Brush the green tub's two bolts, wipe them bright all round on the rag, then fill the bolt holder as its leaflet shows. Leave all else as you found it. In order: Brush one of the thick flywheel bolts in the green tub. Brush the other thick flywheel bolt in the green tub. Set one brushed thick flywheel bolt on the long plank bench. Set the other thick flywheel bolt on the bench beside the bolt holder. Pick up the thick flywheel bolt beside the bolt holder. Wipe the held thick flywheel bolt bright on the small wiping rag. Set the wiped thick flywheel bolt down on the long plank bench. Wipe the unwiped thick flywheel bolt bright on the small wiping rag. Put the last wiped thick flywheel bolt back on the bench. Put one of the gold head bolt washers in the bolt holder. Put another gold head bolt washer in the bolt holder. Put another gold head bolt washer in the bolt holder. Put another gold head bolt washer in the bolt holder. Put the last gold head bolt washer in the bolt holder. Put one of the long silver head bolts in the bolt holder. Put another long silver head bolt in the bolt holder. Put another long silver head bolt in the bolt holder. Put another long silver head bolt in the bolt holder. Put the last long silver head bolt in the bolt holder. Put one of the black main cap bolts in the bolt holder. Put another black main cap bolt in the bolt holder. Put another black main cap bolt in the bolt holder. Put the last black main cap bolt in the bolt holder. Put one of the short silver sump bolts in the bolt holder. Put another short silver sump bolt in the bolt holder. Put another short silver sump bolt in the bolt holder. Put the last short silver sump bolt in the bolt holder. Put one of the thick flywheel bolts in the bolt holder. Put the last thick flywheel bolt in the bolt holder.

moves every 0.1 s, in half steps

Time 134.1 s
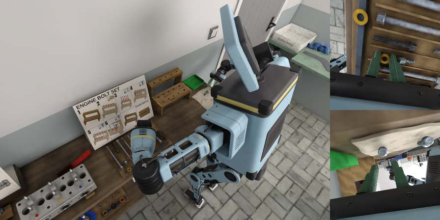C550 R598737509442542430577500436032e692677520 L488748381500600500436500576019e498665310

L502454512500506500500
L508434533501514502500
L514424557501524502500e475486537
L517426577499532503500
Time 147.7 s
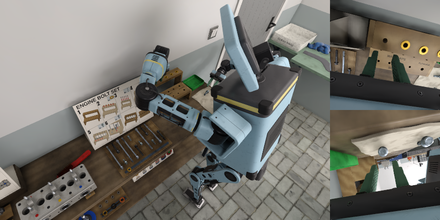C550 R598737509442542430577500436032e693677520 L500698467494599508576500565030e490650391

L469504381
L472514382497500497500
L471522385
L471530385e489516387
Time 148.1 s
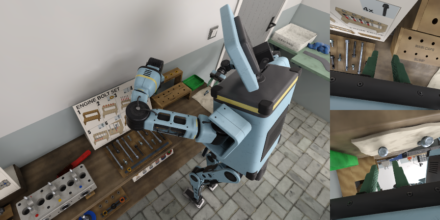C550 R598737509442542430577500436032e693677520 L494702442495600506576500565030e483653366

L471538387497500497500e497516386
L472542389e506520389
L473544391497500499500e515520390
L473544391497500499500
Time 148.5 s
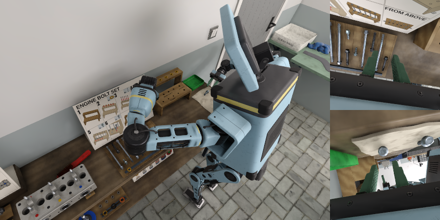C550 R598737509442542431577500436032e693677520 L488711417496600505576500565030e484657341

L471546391497500497500
L471544391
L472544393497500499500
L473544393
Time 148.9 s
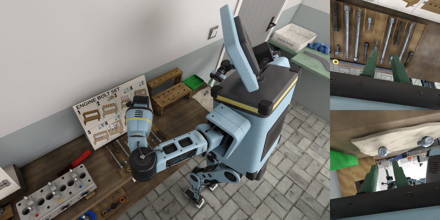C550 R598737509442542430577500436032e693677520 L481721393498600503576500565030e493660318

L473544391497500499500
L471544391
L472544393497500499500
L472544393497500499500
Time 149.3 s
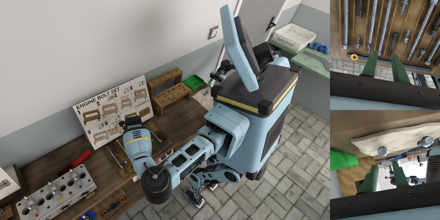C550 R598737509442542430577500436032e693677520 L475731369499600502576500565030e505661301

L472544395497500499500e550498450
L473542397497500499500e545502460
L476534417
L483522442
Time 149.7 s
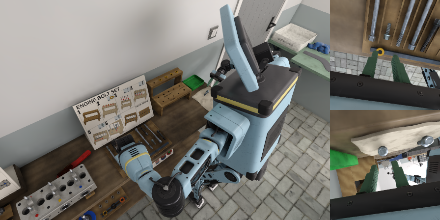C550 R598737509442542431577500436032e693677520 L470739349500600501576499564030e515660292

L492514467
hold
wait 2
L500500500
L500502500
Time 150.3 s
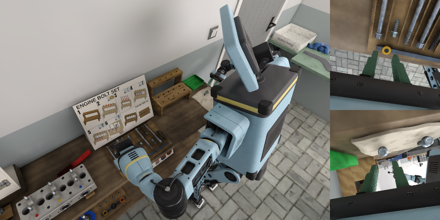C550 R598737509442542430577500436032e693677520 L470740346500600500576500564030e517660290

L501510504
L500518506498500501500
L498524507
L499526504
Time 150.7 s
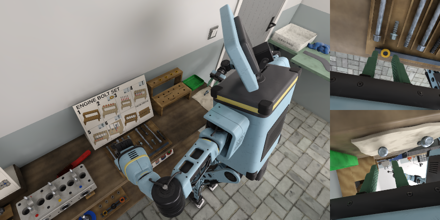C550 R598737509442542430577500436032e693677520 L469743347500600500577501564030e515660292

L501522502
L500516500
L500510500
hold
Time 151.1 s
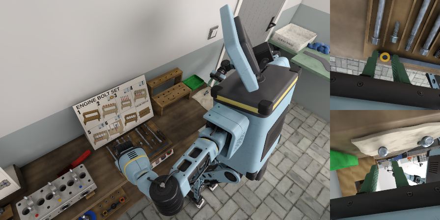C550 R598737509442542430577500436032e693677520 L469747347499600499576501564031e514660293

hold
L500502500499500498469
hold
hold
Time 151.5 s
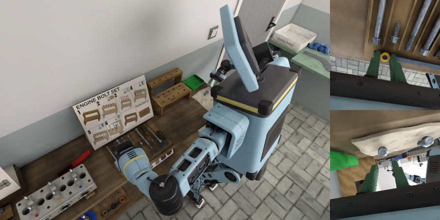C550 R598737509442542430577500436032e693677520 L469747347500600499576501565020e513660293

hold
L503494501
L503478501
L502452512
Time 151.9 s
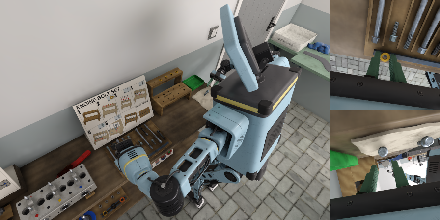C550 R598737509442542430577500436032e693677520 L470743348500600499576500564020e514660292

L505428532
L512418555503500501500
L517418575
L518420585
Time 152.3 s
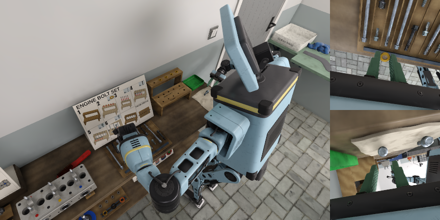C550 R598737509442542430577500436032e693677520 L472726361499600501576500565020e512659294

L517420587500500500500
L517422587
L519420587503500501500
L519420587
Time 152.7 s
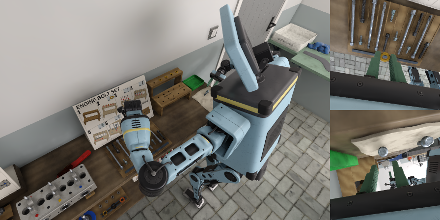C550 R598737509442542430577500436032e693677520 L476708381498600502576500565020e502659305

L519422587e448482572
L517422587503500501500e453474575
L517420587
L519422587
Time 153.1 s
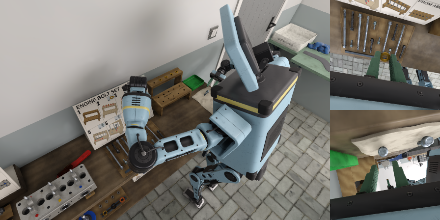C550 R598737509442542430577500436032e693677520 L480690400497600503576500565020e491654321

L517420587501502502500
L517420587
L517420587503500501500
L519422587e495440585
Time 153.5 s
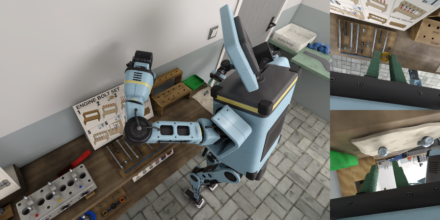C550 R598737509442542430577500436032e693677520 L484672420497600504576500565020e485646343

L519422587503500501500e508420580
L519430593e515424588
L521450603503500503500e518444596
L521488603
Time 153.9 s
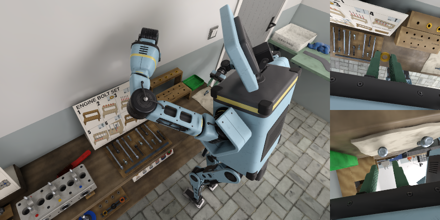C550 R598737509442542430577500436032e693677520 L488659441495600505576500565020e488631363

L519532599
L515570588503500501500
L515590575504500501500
L514600567504500501500
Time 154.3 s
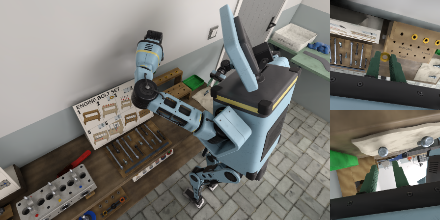C550 R598737509442542430577500436032e693677520 L492675460495600506576500565020e489635379

L513602565503500501500e505538549
L513600564503500501500e507546555
L512596562
L508586546503500501500
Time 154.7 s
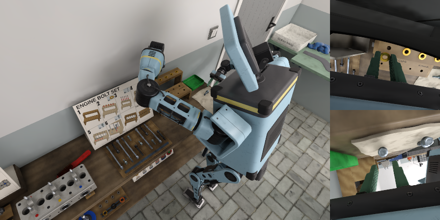C550 R598738509442542430577500436032e693677520 L495696473494600507576500565020e491645391

L504558524
L502534506
L500514500
hold
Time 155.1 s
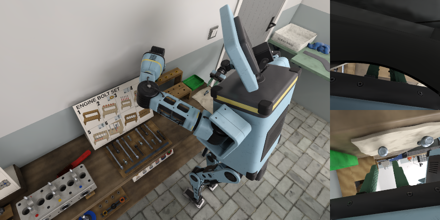C550 R598737509442542430577500436032e693677520 L495702475493599508576500565020e491649394

hold
hold
L500506500
L502510499
L502510499
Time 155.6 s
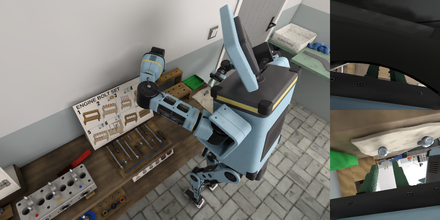C550 R598737509442542430577500436032e693677520 L495704475493599508576500565020e491650394

L500508500
hold
hold
R491490493504498501500 L500502500500500500510
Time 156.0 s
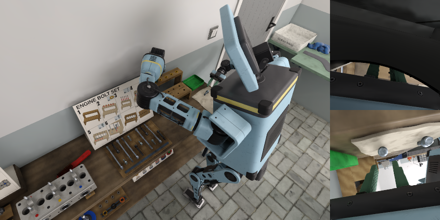C550 R598737509442542431577500436032e693677520 L495704475493599508576500565021e491651394

R479476484511496502500 L500500500
R463456473521494505500 L499486498
R448440462529492509500 L499466496500500500490
R439428454533488509500 L501436491497500499500
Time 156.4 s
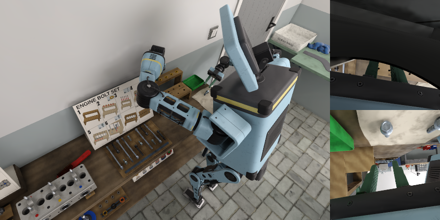C550 R589727502443551436580515442032e692674521 L495699474493599508576500565020e491649394

R435426451535488508500 L504420475494500496500e502460489
R433424452538488510500 L508438440e486464450
R433424452538488510500 L509472403497500497500
R433424450536488510500 L511494385
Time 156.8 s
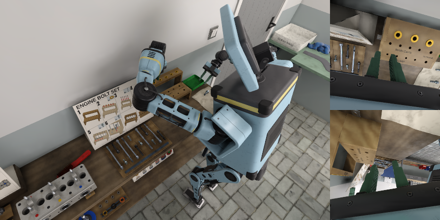C550 R574710491445564447583535457032e684672526 L497688459496600505576500565020e488643384

R433422450536488510500 L512498383
R434422454535490508500e410468527 L514500382497500499500
R435422456535490508500 L514502382
R434424454536488510500 L512502383497500497500
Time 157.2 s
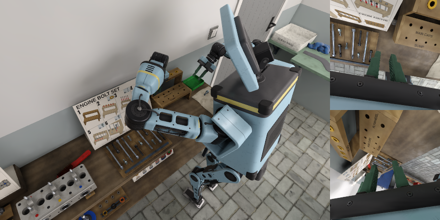C550 R560693481444573461583551476032e664666531 L500688434496600504576500565020e484644360

R432424453538488510500 L512504383e505508392
R432420453538488510500 L513508384
R434420454536488510500 L514520386497500499500
R432422455535490508500e392422473 L512548400495502498500
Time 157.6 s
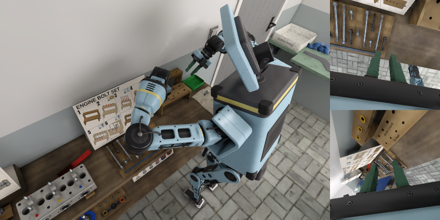C550 R545675470441577477580560499032e639653531 L503691409497600503576500565020e486648336

R432420455536490510500e399418462 L509574420
R435422456535488508500e411420454 L505596449497500497500
R441428460533490509500 L504608475
R457448471524492506500 L503614490
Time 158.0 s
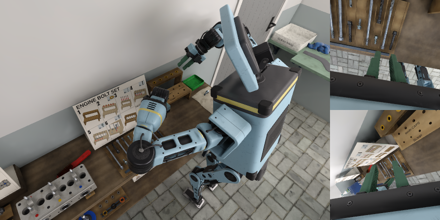C550 R531659460437578492575563521032e619636521 L504713399499600501577500564020e490656323

R475468484514496503500 L502614495499500498500
R487484494 L502610499499500498500e496526508
L502600499499500498500
R500500500501500502500 L499574498
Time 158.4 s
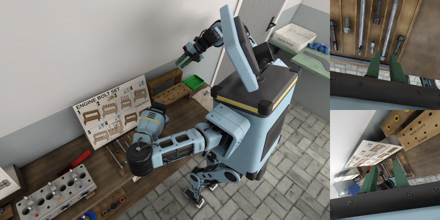C550 R529656459437577495574562524032e615632517 L505736398500600500577500564020e490663324

R500500500 L499546498
L500520500
hold
hold
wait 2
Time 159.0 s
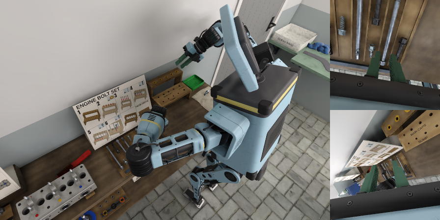C550 R529656459436577495574563525032e615632517 L504740398500600500577500564020e489665325

hold
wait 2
L499508504498498501500
L496516508
L495526508
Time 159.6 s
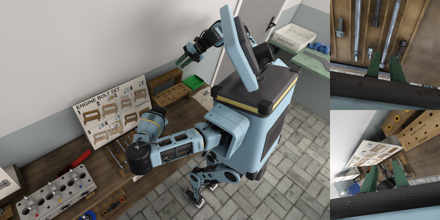C550 R529656459436577495574563524032e615632517 L504743399500600500576501565020e489666327

L493530509
L496526506
L499518503
L500510500
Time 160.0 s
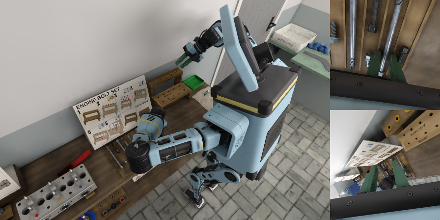C550 R529656459436577495574563524032e615632517 L503748400500600500576501565020e488668329

hold
hold
hold
R493508494 L500500500500500500480
R485518488
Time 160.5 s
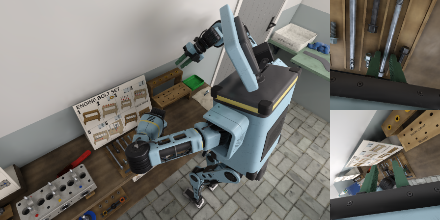C550 R528657458436577495574563524032e614632517 L503748400500600500576501565016e488668329

R478526487 L500500500
R477528489
R485518495
R496506499 L500498500
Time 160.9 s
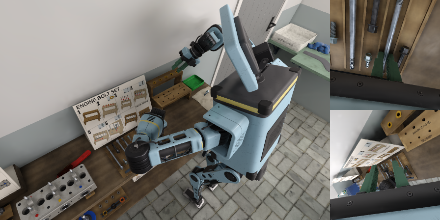C550 R524662456436577495574563525032e610635516 L503748400500600500576500565009e488668329

L500486500
L501468502499498498500
L502444510498494494500
L506426521496486489500
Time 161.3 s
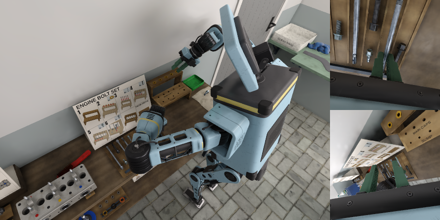C550 R524662456436577495574563524032e610635516 L503741401502600499575499567009e488666328

L511418543494472479500e486470537
L516416562491460469500
R500500500 L517414570490456466500
L518414572489456464500
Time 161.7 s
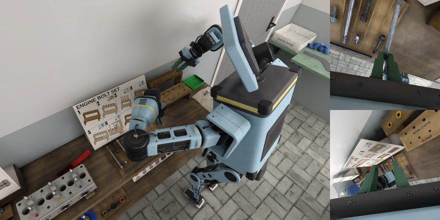C550 R524662456436577495574563524032e610635516 L506723413523597496553491584009e485661339

L518414572489454464500
L519414574490454466500
L519414574490454466500e495478551
L519412574491454463500e498478548
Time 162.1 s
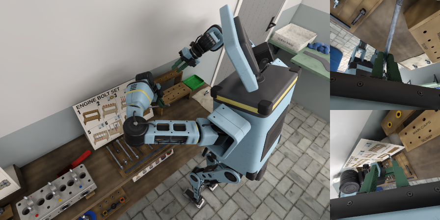C550 R524662456436577495574563524032e610635516 L510704429549587501517489598009e483656351

L517412575491456465500e499482545
L515414575490456466500e501484542
L514420574490456466500e501486538
L511424566493460470500
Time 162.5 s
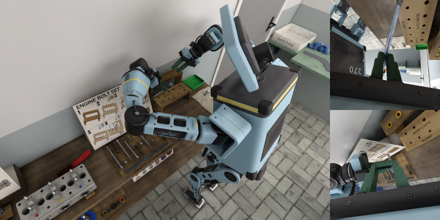C550 R524662456436577495574563524032e610635516 L514685446567572515481497598009e483653361

L509444548494472479500
L505466530497482486500
L501484515
L501494502499498498500
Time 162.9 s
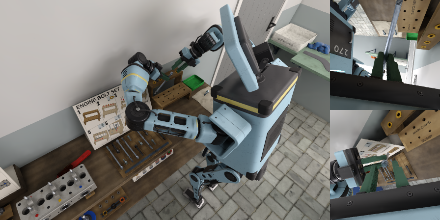C550 R524662456436577495574563524032e610635516 L515676453572565524466503594009e483651364

L500498500
hold
R500502500
R492508496
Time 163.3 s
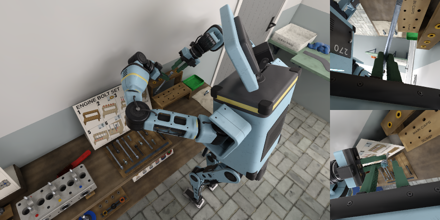C550 R524662456436577495574563524032e610635516 L515676454572565524466503594009e483651365

R485516493
R482518492
R485516495
R492510496
